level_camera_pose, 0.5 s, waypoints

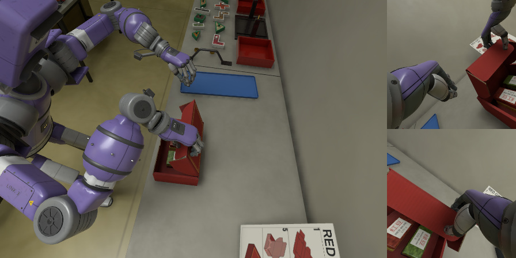R 8 543 293, 8 100 -1, 99 -8 -11, 33, tips 15 23 124, 21 70 125, 4 71 125, -12 70 122. L 7 519 556, 44 86 -26, -73 51 45, 0, tips 15 -38 125, 21 -52 126, 4 -51 126, -13 -51 122. Base. Camera 1528, 5 83 55, 100 -6 0
R502636323508600499599492489033t500500500i500500500m500500500r500500500 L502630389544586474427551545000t500500500i500500500m500500500r500500500 B500500500

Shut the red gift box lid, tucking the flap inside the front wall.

R490645325533594497594467490037t500500499i500502500m500503501r500502500 L502630389543586474426550545000t501491497i499506498m500502499
